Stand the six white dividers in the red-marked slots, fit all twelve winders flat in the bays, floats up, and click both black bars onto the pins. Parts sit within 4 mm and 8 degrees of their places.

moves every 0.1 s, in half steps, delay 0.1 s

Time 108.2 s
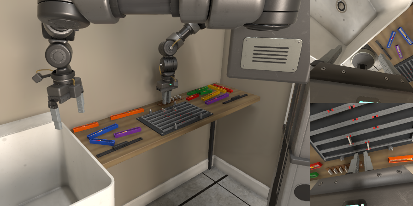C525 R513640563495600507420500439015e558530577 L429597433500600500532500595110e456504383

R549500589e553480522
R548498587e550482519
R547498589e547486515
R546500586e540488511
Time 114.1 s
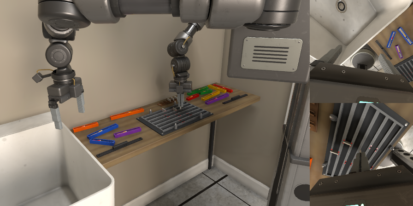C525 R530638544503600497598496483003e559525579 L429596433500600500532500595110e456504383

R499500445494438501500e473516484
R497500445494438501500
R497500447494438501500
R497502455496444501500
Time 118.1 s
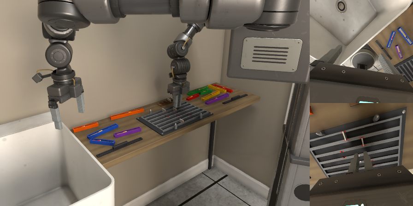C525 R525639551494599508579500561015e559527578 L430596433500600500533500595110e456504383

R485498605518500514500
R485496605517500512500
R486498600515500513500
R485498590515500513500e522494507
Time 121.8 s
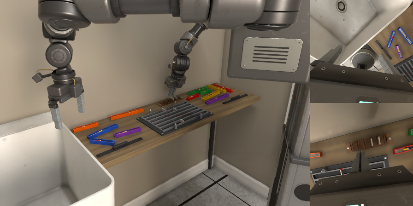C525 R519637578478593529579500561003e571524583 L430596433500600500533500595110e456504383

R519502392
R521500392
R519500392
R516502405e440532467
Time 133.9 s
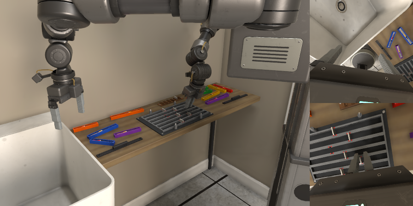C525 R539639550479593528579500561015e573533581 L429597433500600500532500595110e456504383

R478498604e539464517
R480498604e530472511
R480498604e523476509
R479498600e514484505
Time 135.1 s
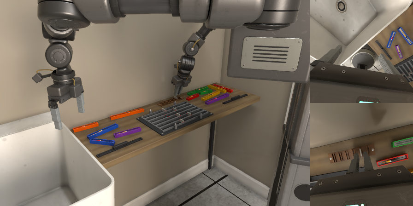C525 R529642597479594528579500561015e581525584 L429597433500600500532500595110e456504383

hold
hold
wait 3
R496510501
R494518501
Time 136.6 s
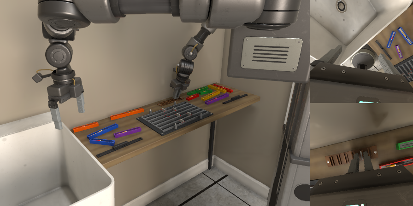C525 R527647598478593528579500561014e577529583 L429596433500600500533500595110e456504383

hold
hold
hold
R500478500
R499458496
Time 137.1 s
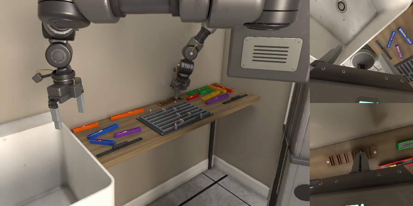C525 R527647598478593528579500561003e578529583 L429597433500600500532500595110e456504383

R495452481
R490460459
R480476429e477490499
R475492407
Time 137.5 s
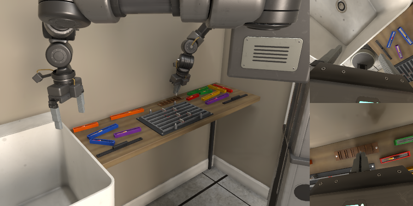C525 R526638592478593529579500561003e581524585 L430596433500600500532500595110e456504383

R472500396
R472502396
R470500396
R472500394
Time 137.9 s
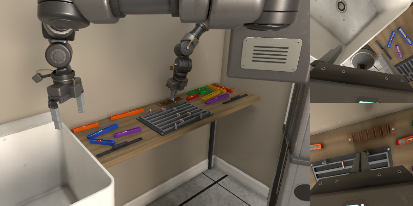C525 R520637570478593529579500561003e571527582 L429597433500600500532500595110e456504383

R472500394e417528463
R473502398e413526457
R474502410
R480506427
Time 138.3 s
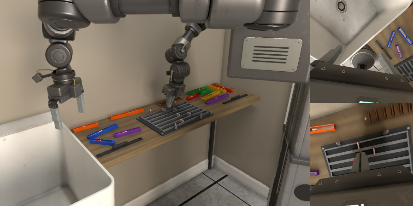C525 R513638545478593528579500561003e551534572 L429597433500600500532500595110e456504383

R489512453
R496520476
R500522492
R500518498
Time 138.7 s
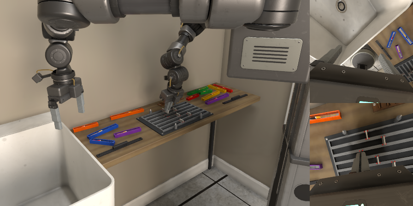C525 R512641538478593529579500561003e546538568 L429597433500600500533500595110e456504383

R500512500
R500508500
hold
hold
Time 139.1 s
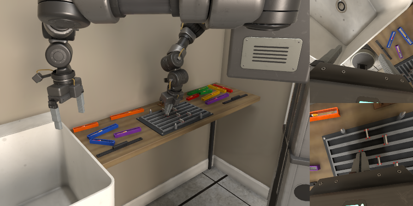C525 R512643538478593529579500561003e546540567 L429597433500600500533500595110e456504383

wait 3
R500502500
R500504500
R502506500
R500508500
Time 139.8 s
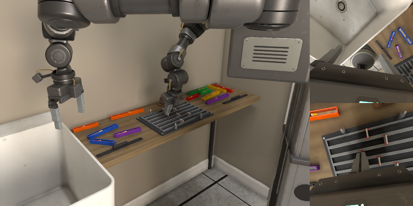C525 R512644538478593528579500561003e546540567 L429596433500600500532500595110e456504383

R500508500
R500508500
R500508500
R500508500
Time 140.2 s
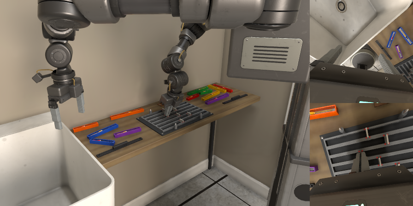C525 R512646539478593529579500561003e546541567 L429597433500600500533500595110e456504383

R500506498
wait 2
R500500500
hold
R500500500500498500512
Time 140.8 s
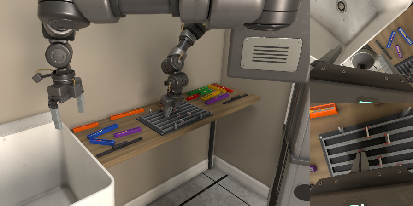C525 R512647538478593528579500561003e546542566 L429596433500600500533500595110e456504383

hold
hold
hold
hold
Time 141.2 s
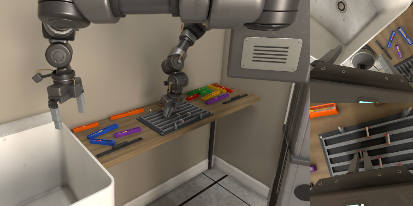C525 R512647538478593528579500562015e546542566 L429596433500600500533500595110e456504383

hold
R502488501
R502468501
R510460516501494498500
R523466542504480491500
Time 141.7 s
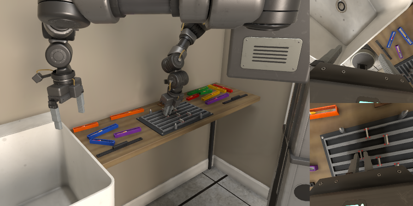C525 R512643539477593528578500562015e547538569 L429597433500600500533500595110e456504383

R539480567505466486503e553452547
R550490585504456483500
R554498594504450483505
R554500594504450483500
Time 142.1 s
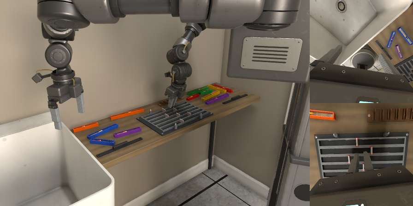C525 R519639552480594527562491578016e557531576 L429597433500600500532500595110e456504383

R554498596504450484500e597472534
R554498594502448485500
R556500595502448485504e585480518
R556500595504448484500e573480513
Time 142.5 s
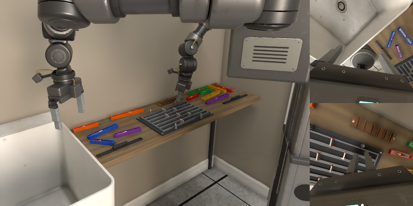C525 R531639572483596522529484594020e576524584 L429597433500600500532500595110e456504383

R556500595504448484500
R552498596502448485500
R554498594501448487504
R556498593501448487500e537494501
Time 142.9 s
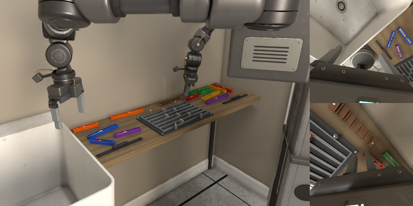C525 R542639593486597518489480597024e589520586 L430596433500600500533500595110e456504383

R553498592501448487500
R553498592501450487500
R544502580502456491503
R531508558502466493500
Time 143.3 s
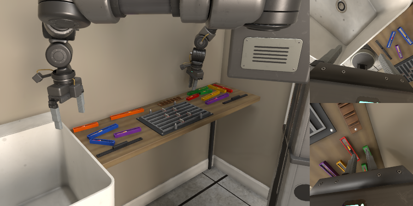C525 R554638613489598513452483586028e594519586 L430596433500600500533500595110e456504383

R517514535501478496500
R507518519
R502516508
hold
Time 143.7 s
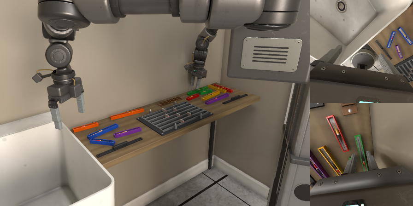C525 R558642622490599512437485576031e591523586 L429596433500600500533500595110e456504383

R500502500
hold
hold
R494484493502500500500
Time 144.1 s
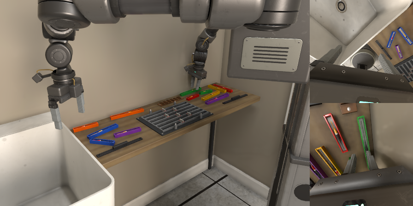C525 R558643622490599512437484576031e591523585 L430596433500600500532500595110e456504383

R484472485502500501500
R462476472505500505500
R448488463508500508500
R451502467508500506500
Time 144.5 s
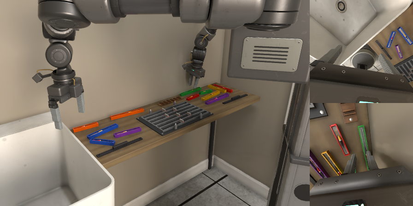C525 R551638617487598516438479575031e593520586 L430596433500600500532500595110e456504383

R464512480505500505500
R478518493
R489518499
R496510501
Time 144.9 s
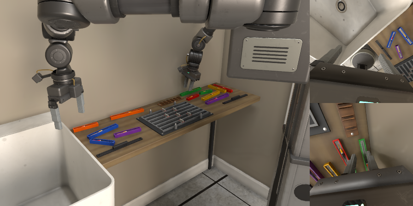C525 R546641615485597518438476575031e590522586 L429597433500600500533500595110e456504383

hold
hold
R501500498
R502498500502500500500
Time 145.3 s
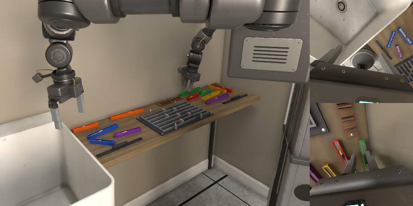C525 R546642615484597518438476575031e589523586 L430596433500600500533500595110e456504383

R506486501
R511476501503500503500
R514478507511500510500
R516488515518500514500
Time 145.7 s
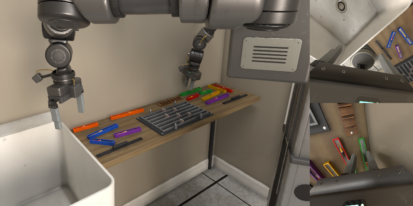C525 R548638615482596522439471574031e594520586 L429597433500600500532500595110e456504383

R514500515515500513500
R507510513
R499516511502500501500
R496516507
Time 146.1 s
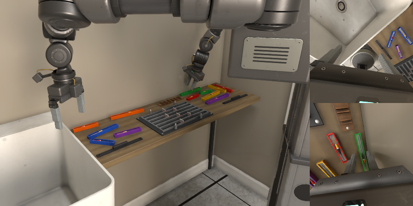C525 R550639618476593529441463572031e597520586 L430596433500600500533500595110e456504383

hold
R500502500
hold
hold
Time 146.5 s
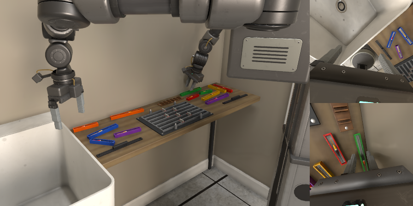C525 R549641619476593529441463572031e595522586 L430596433500600500532500595110e456504383

R497512503
R493524506
R493526506
R495520505
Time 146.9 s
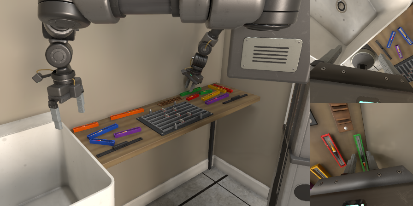C525 R548644620477593529441463572031e593524585 L429597433500600500532500595110e456504383

R495518505
R497514505
R499510502
hold
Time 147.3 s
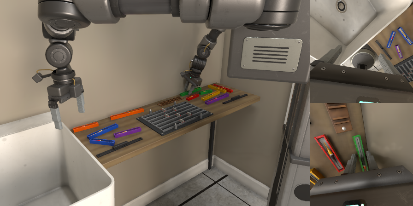C525 R547648621477593529441463572031e590528584 L430596433500600500533500595110e456504383

hold
R500498500500500502482
hold
R500500500500500500500
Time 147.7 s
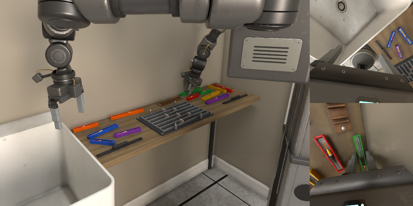C525 R547648621476593529441462572018e590528584 L430596433500600500532500595110e456504383

hold
hold
R500500500500500500492
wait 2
R504480493
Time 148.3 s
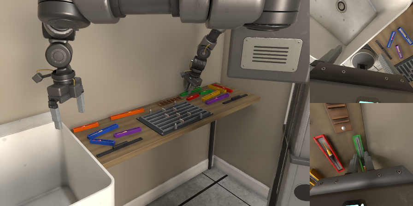C525 R547648621476593529441462572018e590528584 L430596433500600500533500595110e456504383

R509460485
R509450477
R500452465
R478468446
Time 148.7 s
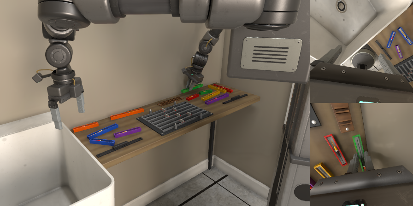C525 R549640617476593529441462572018e595523586 L430596433500600500533500595110e456504383

R455486427
R442498415500502498500
R439500412
R441500410
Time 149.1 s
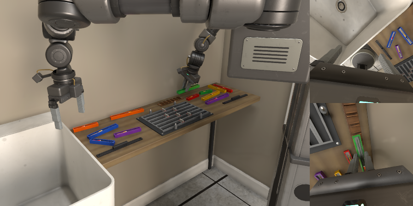C525 R539637601477593529442463572018e595521586 L429597433500600500532500595110e456504383

R441500410
R441500410
R439500410500502498500
R439500410
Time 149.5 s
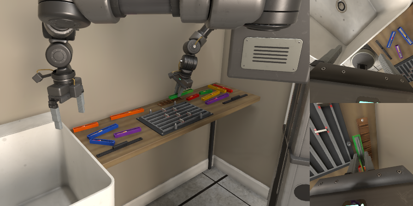C525 R527637582477593529442463572018e583525585 L430596433500600500532500595110e456504383

R439500410e412522476
R441498410
R441498410
R441500410501502498500
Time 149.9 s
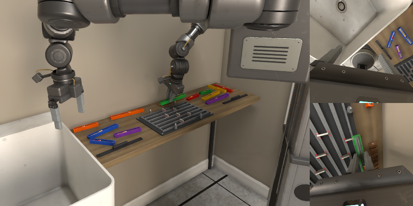C525 R514637562478593529442463573018e565530580 L429597433500600500533500595110e456504383

R441500410
R442500415
R448502424
R463508443
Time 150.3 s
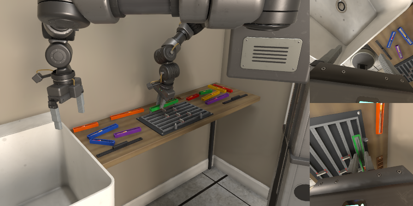C525 R501637544479593530442463573018e546536569 L429597433500600500533500595110e456504383

R479514466
R490518484
R497516495
R500512498
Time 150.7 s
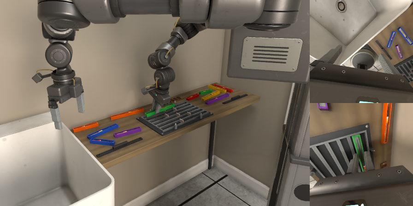C525 R497641537479593530442463573018e538541561 L429596433500600500533500595110e456504383

R500506498
hold
hold
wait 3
R502502500
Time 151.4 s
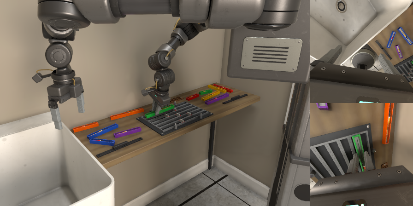C525 R497641537479593530442463573018e538541561 L429596433500600500532500595110e456504383

R504506501
R505510503
R505510503
R503510503
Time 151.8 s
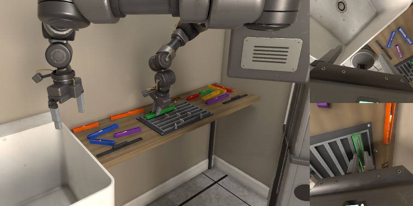C525 R498643537479593530442463573018e538542561 L429597433500600500532500595110e456504383

R502508501500502500500
R500506500498502499500
R500504498495500497500
R500504500495500495500
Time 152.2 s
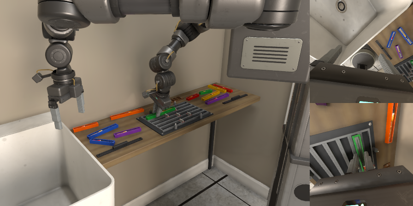C525 R498645537480593529443465574018e539543561 L429597433500600500533500595110e456504383

R500502500495500495500
R498502500493500498500
R499502502493500498500
R500504502493500498500
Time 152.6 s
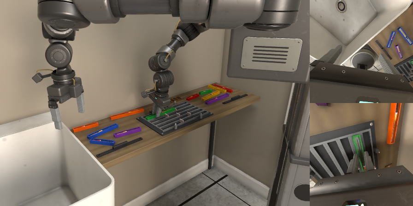C525 R498645537482595525442469575018e539542562 L429597433500600500533500595110e456504383

R500504500493500498500
R500504500493500498500
R500502500493500498500
R500502500495500497500
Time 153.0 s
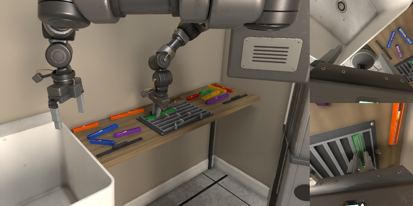C525 R498646538484597520441474577018e541542563 L429596433500600500533500595110e456504383

hold
hold
R500500500500500500510
R500500500500500500503
R500496500
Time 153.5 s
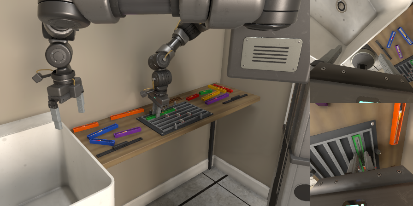C525 R498646538486597519441477577018e541541563 L429597433500600500533500595110e456504383

R502478501e498482507
R506462507
R523462527498498499500
R543474549495498497500
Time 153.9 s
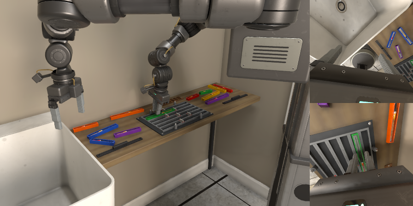C525 R499641539485597518441477577021e541538565 L429597433500600500532500595110e456504383

R560488570495498495500
R569498580494498493504
R574502585492496494500
R574502583492496494500
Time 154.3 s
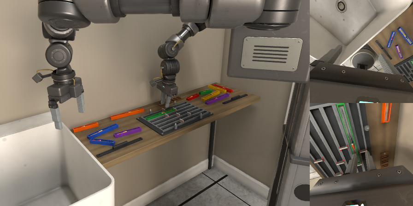C525 R512639554489598514438482577025e554533575 L430596433500600500533500595110e456504383

R572500585495496495500
R572500585495498495503
R574500585492498494500
R572502583492496494500
